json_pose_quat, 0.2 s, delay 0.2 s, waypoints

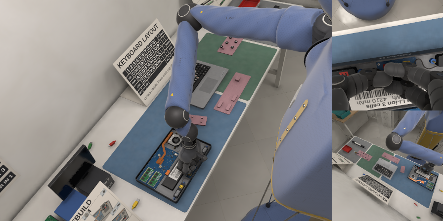R 502 -20 20, 2 4 -100, 40 91 4, 0, tips 0 -4 155, 15 4 157, -15 4 157. Base. Camera 207 581 1239, 33 -55 -77, -92 -35 -14
{"arm": {"position": [0.502, -0.020, 0.020], "rotation": [0.005, 0.206, 0.978, 0.020], "gripper": 0.000, "thumb": [0.000, -0.004, 0.155], "index": [0.015, 0.004, 0.157], "middle": [-0.015, 0.004, 0.157]}, "base": [0.000, 0.000, 0.000]}

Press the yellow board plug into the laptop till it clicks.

{"arm": {"position": [0.501, -0.020, 0.011], "rotation": [0.009, 0.207, 0.978, 0.020], "thumb": [0.000, 0.008, 0.148], "index": [0.015, -0.006, 0.152], "middle": [-0.015, -0.006, 0.152]}}
